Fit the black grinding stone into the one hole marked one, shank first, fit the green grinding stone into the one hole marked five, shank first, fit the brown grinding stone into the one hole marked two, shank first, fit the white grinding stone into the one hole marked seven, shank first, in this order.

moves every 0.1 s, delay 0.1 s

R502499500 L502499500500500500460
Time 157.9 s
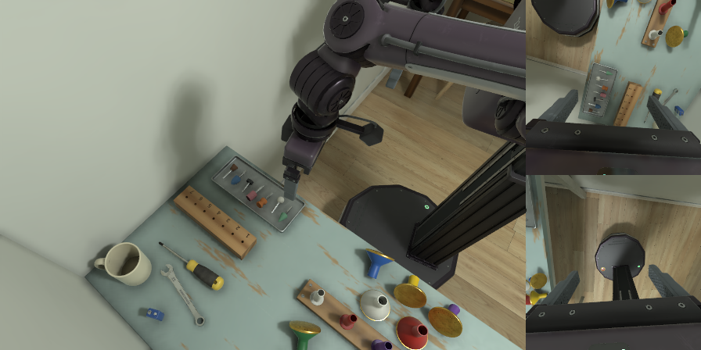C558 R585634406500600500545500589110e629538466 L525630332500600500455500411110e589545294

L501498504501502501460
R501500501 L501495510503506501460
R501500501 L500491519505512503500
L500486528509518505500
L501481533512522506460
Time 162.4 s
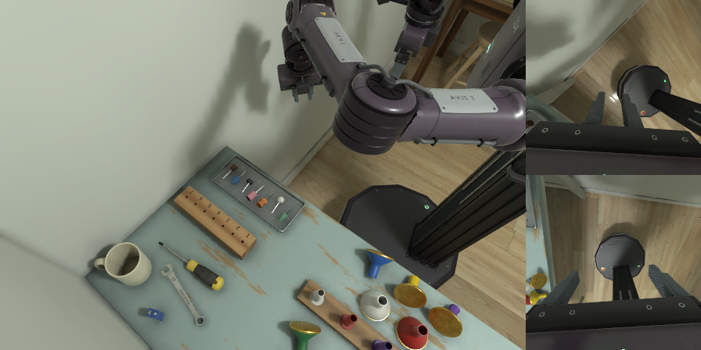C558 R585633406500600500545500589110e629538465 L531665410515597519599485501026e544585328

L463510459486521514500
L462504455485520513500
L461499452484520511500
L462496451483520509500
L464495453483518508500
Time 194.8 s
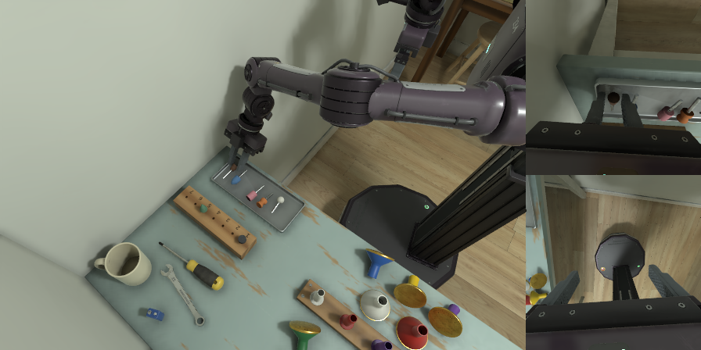C558 R585634406500600500545500589110e629538465 L485701379469589465575500434025e543601352

hold
hold
L502498500500500500475
hold
hold
hold
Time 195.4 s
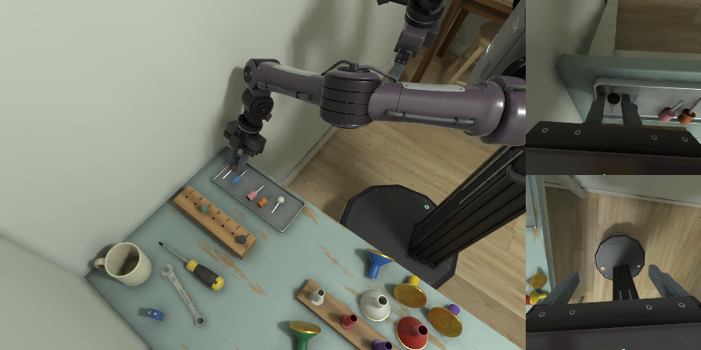C558 R585634406500600500545500589110e629538465 L485701379469589466575500434023e543601352

hold
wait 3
L502495501
L502491500
L502486497503499500500
L503482493507497500500
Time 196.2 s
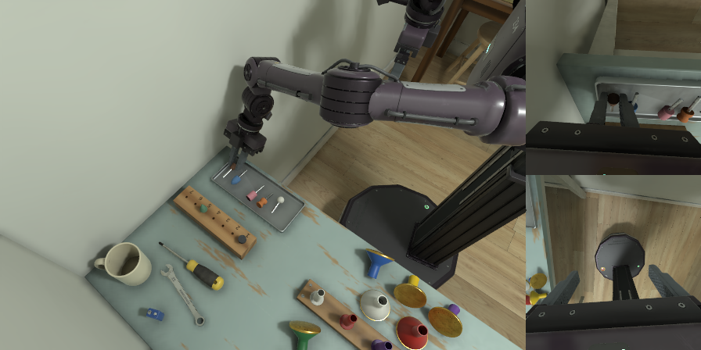C558 R585634406500600500545500589110e629538465 L485700379469589466575500434018e543600351

L503480485512495499500e498482461
L503481478518493498500
L503483472523491498500
L502484469526490497500
L502485468527490495500
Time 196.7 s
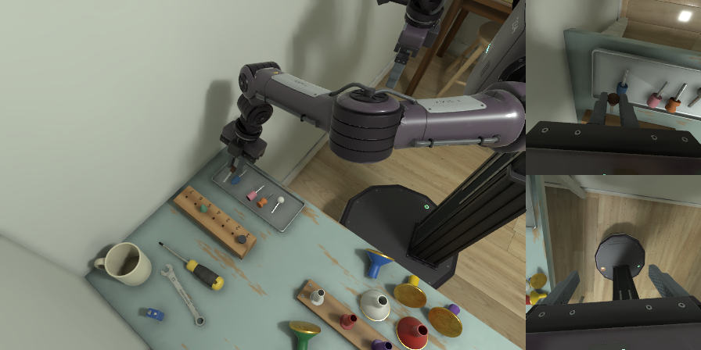C558 R585634406500600500545500589110e629538465 L486690369473596488582516445018e545592323

L502485468527490494500
L502486468526490493500
L502488467526490492500
L502491467525490491500
L502492467525491490500
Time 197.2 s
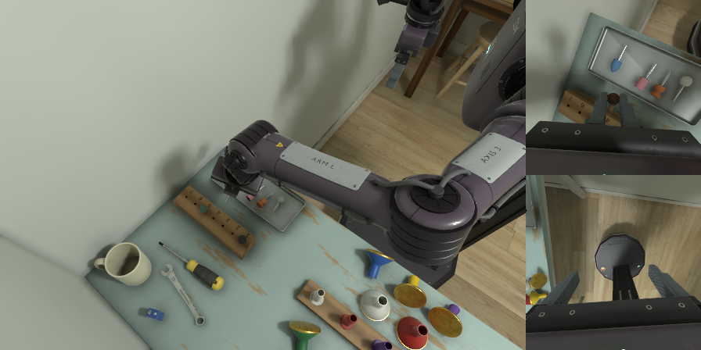C558 R585634406500600500545500589110e629538466 L487683351482593533593527474018e561595291

L501493468525491489500
L502494468525492488500
L502495470523493487500
L502496473521494488500
L502498480516496491500
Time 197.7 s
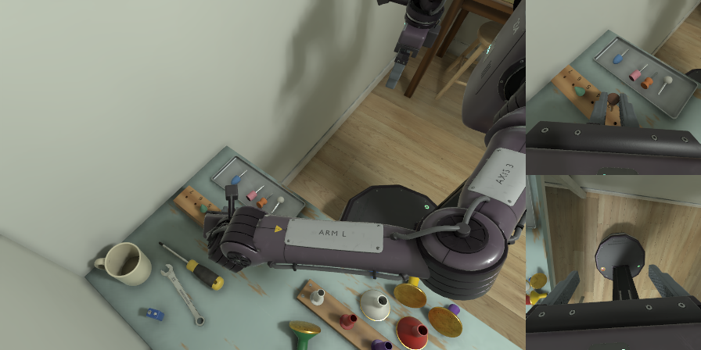C558 R585634406500600500545500589110e629538466 L487680333492570570599511500018e567600284

L502500487511498494500
L502502493506499497500
L502502498
L502500501
hold
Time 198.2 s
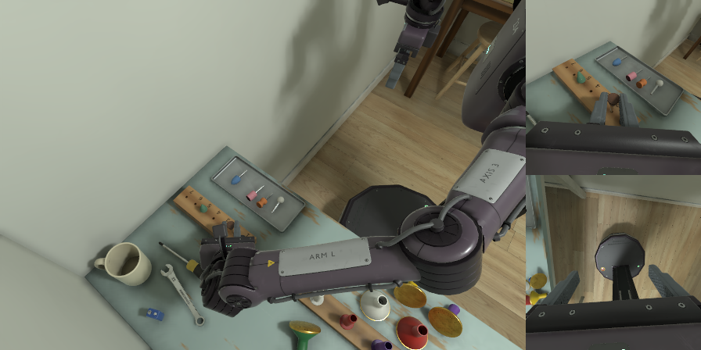C558 R585634406500600500545500589110e629538466 L487680326495557582600500506018e565603286

hold
hold
L502501500
L502503501499500500500
L502503501
L502503501
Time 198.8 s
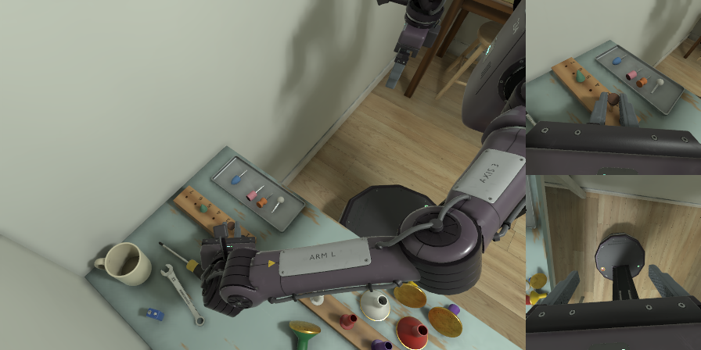C558 R585634406500600500545500589110e629538466 L487681326495557582600501506018e565604286

L501503500
L502503500
L502504500
L502504500
L502503501
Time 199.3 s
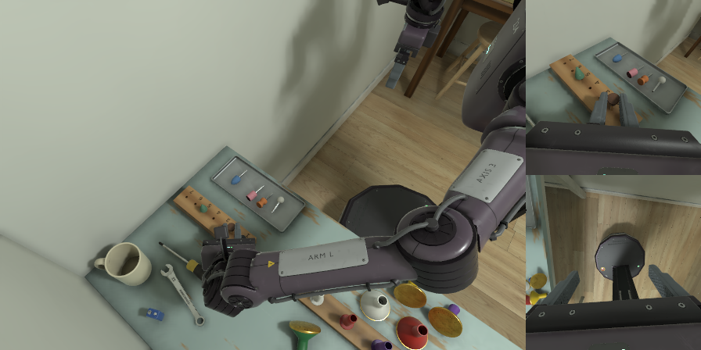C558 R585634406500600500545500589110e629538466 L487684326495558582600501506018e565605287

L501503501
L501503501
L502503501
L502504501
L502504500
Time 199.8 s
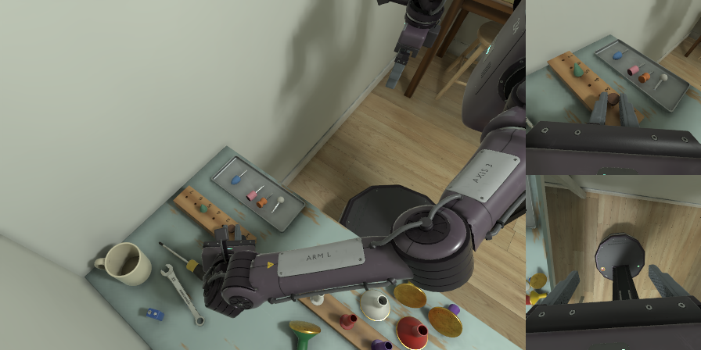C558 R585634406500600500545500589110e629538466 L487687326495558582600500506018e564606288

L501503500
L501503500
hold
hold
hold
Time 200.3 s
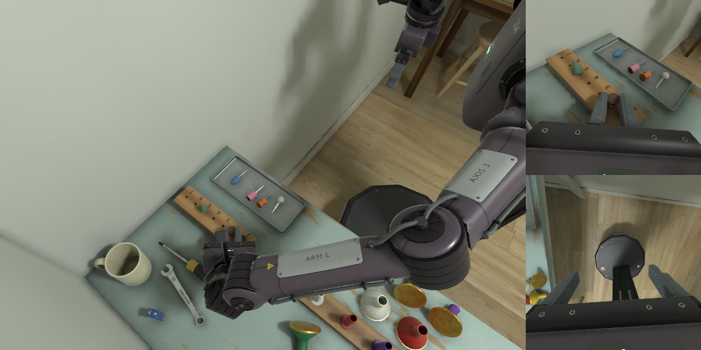C558 R586633406500600500545500589110e629538466 L487688326495557582600501506018e564608289

L502500500500500499510
hold
L502499501
L502498501
hold
